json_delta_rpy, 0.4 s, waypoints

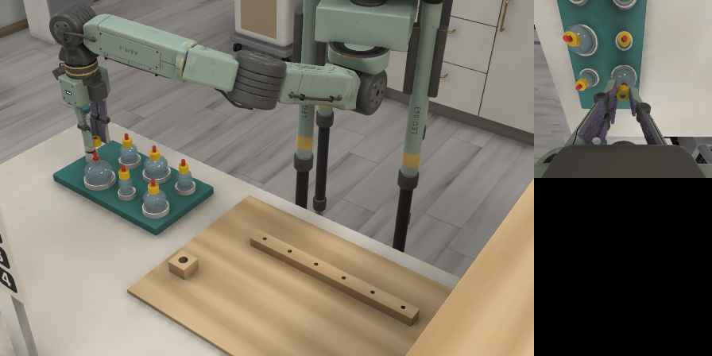R 536 -494 140, 0 1 -100, 94 -34 0, 20. Camera 1576 190 883, -78 -23 -58, -28 96 0

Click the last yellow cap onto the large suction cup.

{"arm": {"position": {"x": 0.5, "y": -5.3, "z": -13.8}, "rotation": {"roll": -0.5, "pitch": -0.3, "yaw": 0.0}, "grip": 0.00}}
